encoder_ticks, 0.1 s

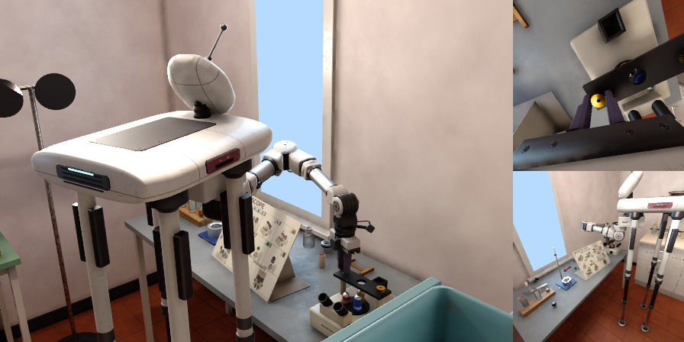R joints -2 101 96 126 84 79 -90, 432 -336 169, 0 0 -100, -55 -84 0, 25. Torso joints 671. Base. Camera -938 -944 1026, 78 53 -33, 56 -83 -3
2022,3202,3138,3485,3003,2944,1026,25,671,0,0,2048

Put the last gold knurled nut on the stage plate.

2021,3178,3129,3486,3019,2965,1381,19,672,0,0,2048
